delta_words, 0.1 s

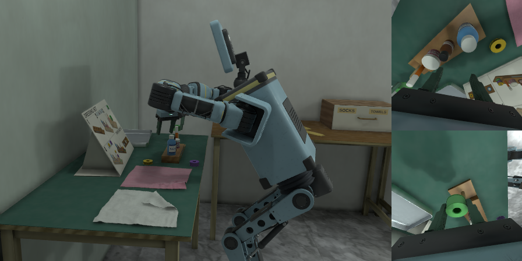R -93 428 1955, -10 95 -28, 95 0 -33, 44. L -141 401 1731, -18 95 24, -81 0 -58, 64. Base. Camera 1316, 1 22 98, 100 -3 0

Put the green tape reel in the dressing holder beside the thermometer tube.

R right 6 up 10 near 34 tipaway 0 close 8 L left 25 down 4 near 42 tipnear 3 cw 4 tipright 2 B500500500
